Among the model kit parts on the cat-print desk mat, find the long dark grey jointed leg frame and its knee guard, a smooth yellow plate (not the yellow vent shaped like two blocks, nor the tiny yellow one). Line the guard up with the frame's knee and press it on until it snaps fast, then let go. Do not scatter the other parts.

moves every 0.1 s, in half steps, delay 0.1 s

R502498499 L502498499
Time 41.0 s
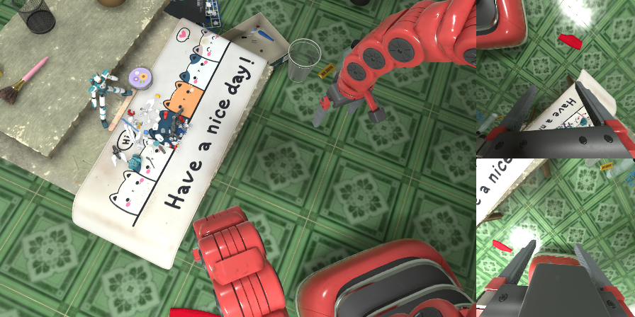C571 R566708349500600500593500537080e588599329 L503710272500600500407500463080e520648227

R507498502 L495490516503498501500
R513498508500504500500 L484482541508496504500
R518498515e519506513 L472472570513492506500e480486542
R523498518500506500500e524506515 L462464592517490507500e476482556
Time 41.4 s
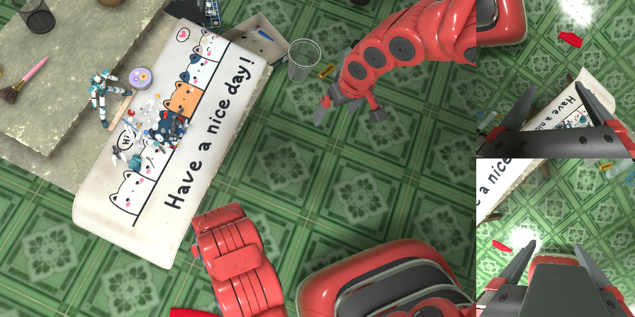C571 R567709350500600500593500536080e588599329 L501709275499600502407500462080e520648228

R525498519500508500500e528508516 L455458609520488508500e475480567
R526498521500508500500e529508518 L450454621520486510500
R527498525501508502500e531506519 L447450628523486512500
R528496529501508502500e536508522 L445448631523486514500
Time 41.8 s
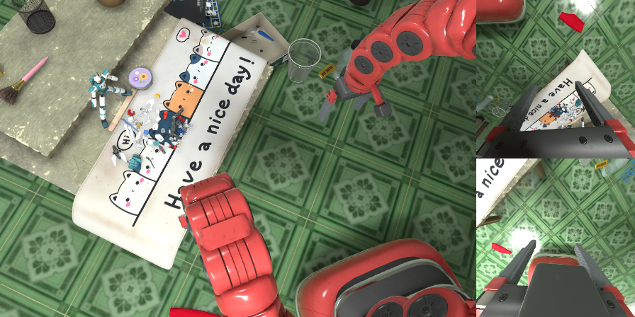C571 R571709353501600500595499533080e592600331 L494703292495599511410500456080e516645238

R533496529501510502500e543512524 L447442630521486514500
R535496531500510500500e548512525 L448432626519486513500
R539498530500512500500e550516526 L452420618516486512500
R541498529500512500500e552518525 L457410608511486509500
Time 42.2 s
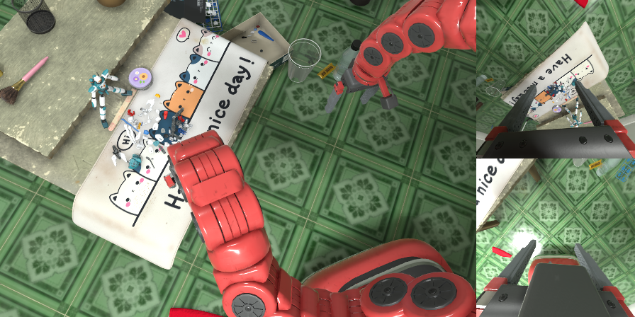C571 R576709358500600500596500528080e598601334 L485695312488597521413500450080e513641252

R541498531500512500500e554516525 L459396601509488508500
R541498529500510500500e550514524 L463386594506488504500
R541498529498510501500e542508526 L465378589504488505500
R538498526499510503500e539506523 L467374588503488503500
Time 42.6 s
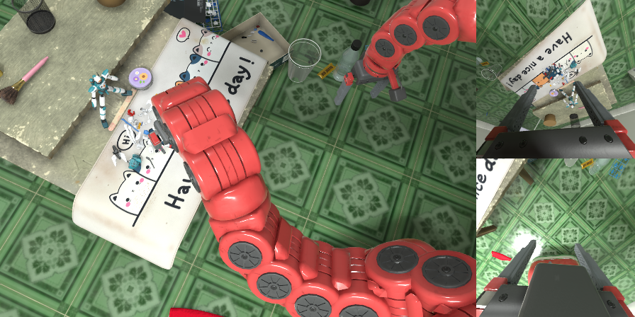C571 R582709362501600500598499522080e605603338 L479679328484596525417501444080e512632269

R537498524499510503500e538508521 L467374586501488504500e539388643
R536498522500510500500e537510518 L470378585501490502500e542378646
R533498519500508500500e533508517 L477386579499492503500e546374637
R531498517500508500500e526506515 L482396569499492503500e537370616
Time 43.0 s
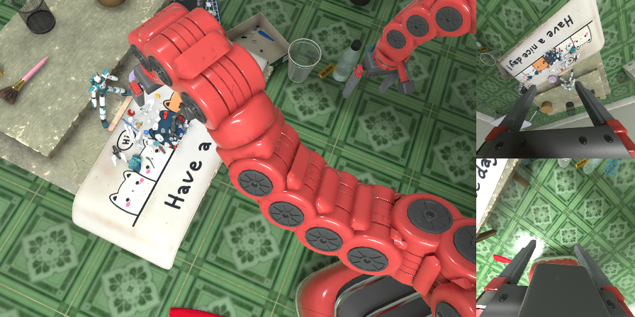C571 R587709366500600500599500516080e611604341 L473661342482595525421501439080e516616290

R530498516500508500500 L485412557e534376592
R528498514500508500500 L487428544499496504500
R523496512e510502512 L492450528e517418541
Re509502508 L494468514e509450522
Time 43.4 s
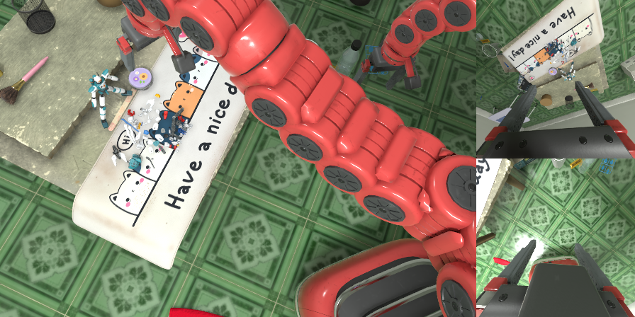C571 R592709369500600500599500512080e615604343 L470648351481595524422501437080e521597305

hold
hold
hold
R501498497
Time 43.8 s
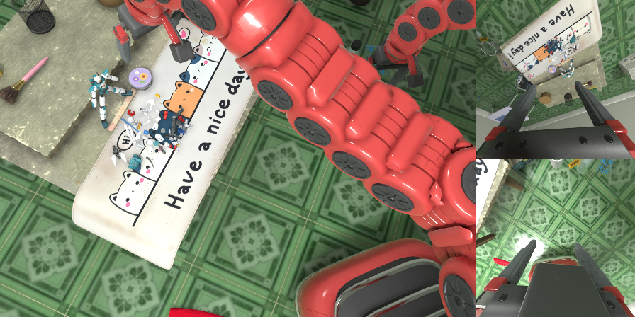C571 R593708370500600500599500512080e616604343 L469645352480595524423500437080e522591307

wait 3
R503496497 L503494497
hold
hold
R501496497
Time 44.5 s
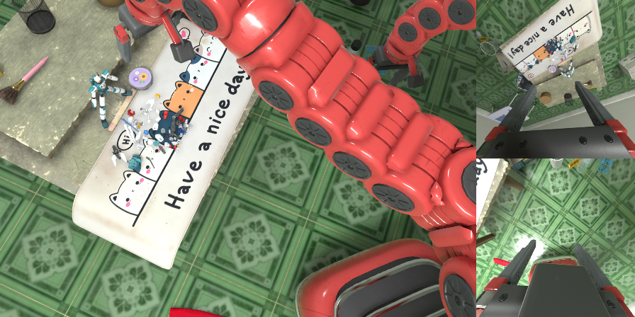C571 R593708370500600500599500511080e617604343 L470645352480595524423500437080e522591307

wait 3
R502502499 L502502499
R502508499e499512503 L502508499e497508503
R501516497e499522503 L502516499e497516503
R501526497e499530503 L501526497e497526503
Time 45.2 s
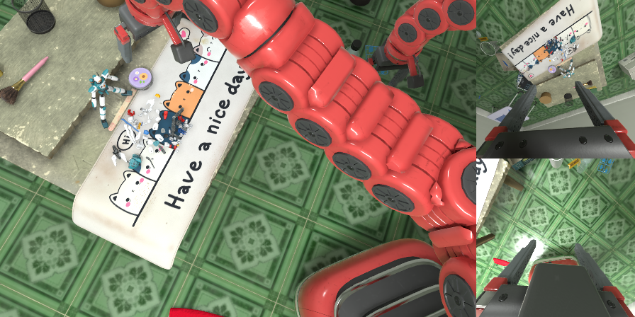C571 R593709370500600500599500512080e617604343 L470646352480595524423500437080e523591307

R501534497e499538503 L501534497e497534503
R502544499e497546505 L501544497e499542503
R499552498e497554505 L502552499e499552503
R500550500e497554505 L502552499e499550503
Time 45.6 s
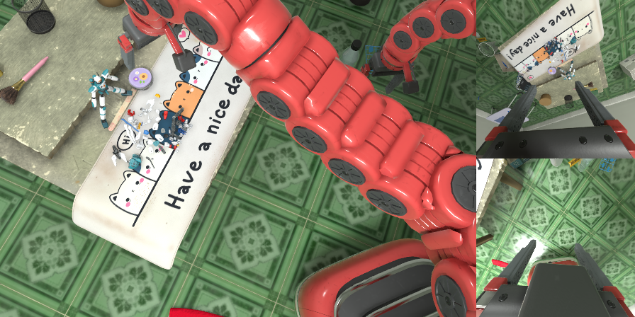C571 R593715369500600500599500512080e616609343 L470652352480595524423500437080e522596307

R500548500e499554503 L501550497e497550503
R502548499e499554503 L501550497e497550503
R502546499e501552502 L501548497e497548503
R502544499e501550502 L501546497e497546503
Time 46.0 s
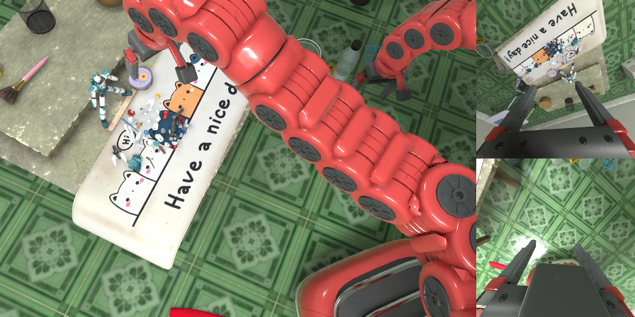C571 R593723369500600500599500512080e616618343 L470660352480595524423500437080e523604307

R500546500e499552503 L501546497e497546503
R500546500e499552503 L501546497e497548503
R501546497e499552503 L501546497e499550503
R501546497e499552503 L501546497e497548503
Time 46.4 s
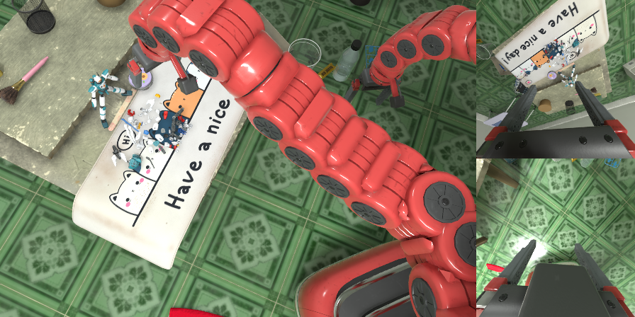C571 R593731370500600500599500512080e616625343 L470668352480595524423500437080e523612307

R502544499e499548503 L502544499e497544503
R502544499e499550503 L502544499e497544503
R500546500e499552503 L500546500e497546503
R499548498e500554500 L499548498e497550503
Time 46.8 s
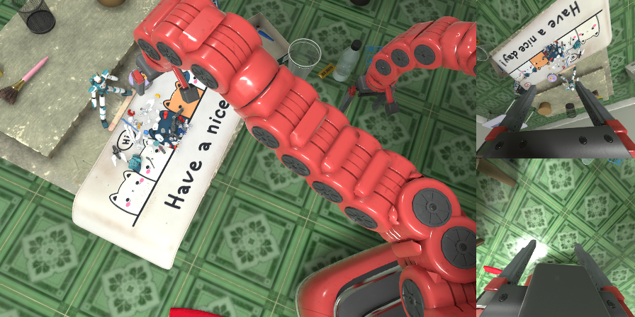C571 R593738369500600500599500512080e616632343 L470675352480595524423500437080e523619307

R499550498e501556502 L501550497e498552501
R502548499e501552502 L501548497e499550503
R502548499e499552503 L502548499e499550503
R502548499e499554503 L502550499e497550503
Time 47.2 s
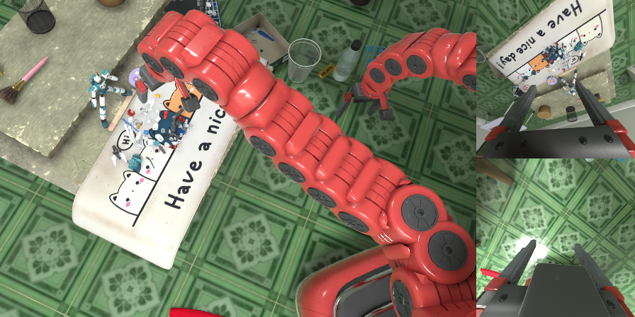C571 R593746369500600500599500512080e616641343 L470683352480595524423500437080e523627307

R499550498e499556503 L502552499e499554503
R500548500e501554502 L501548497e499550503
R502550499e501556502 L501548497e499550503
R502550499e500556500 L501550497e497552503
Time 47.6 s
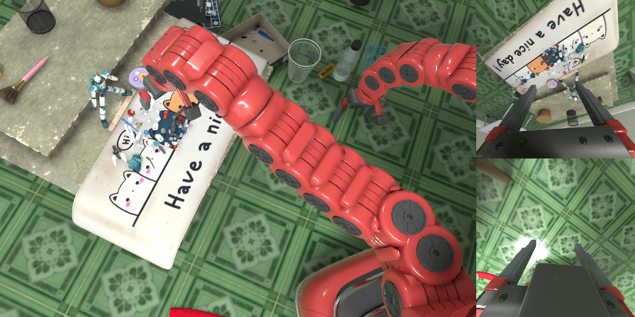C571 R593754369500600500599500512080e616648343 L470691352480595524423500437080e523635307

R501556497e500560500 L502554499e497558503
R499556498e499560503 L502556499e498558501
R499552498e499556503 L500552500e497552503
R500546500e499552503 L500546500e499548503
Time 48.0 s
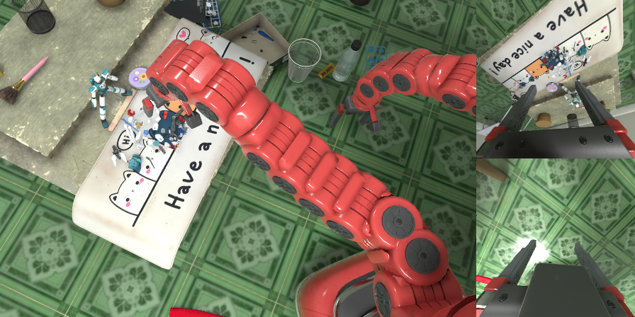C571 R593763369500600500599500512080e616657343 L470700352480595524423500437080e523644307

R502548499e501554502 L501548497e497550503
R502546499e501552502 L501548497e499550503
R502544499e501550502 L502546499e499548503
R500544500e500550500 L502544499e499546503
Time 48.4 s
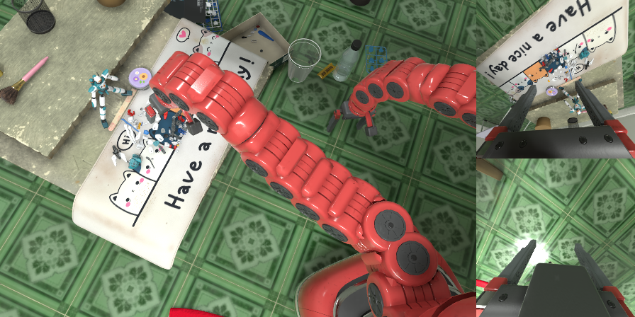C571 R593771369500600500599500512080e616665343 L470708352480595524423500437080e522652307

R500552500e499558503 L502550499e499554503
R499554498e500560500 L501552497e497554503
R501554497e501560502 L500554500e497556503
R502550499e500554500 L499550498e497552503
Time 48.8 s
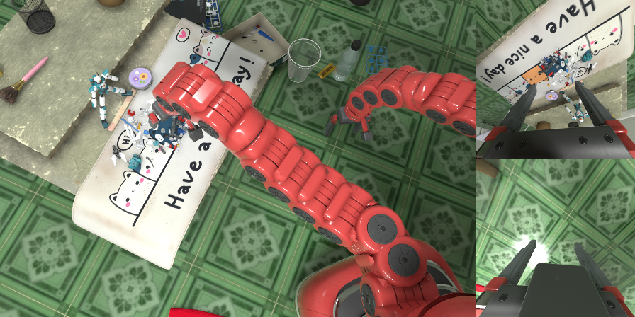C571 R593779369500600500599500512080e616673343 L470716352480595524423500437080e523660307

R502554499e499558503 L500554500e499556503
R500554500e499558503 L502554499e499556503
R499552498e499556503 L502552499e501554502
R500546500e501552502 L502546499e499548503
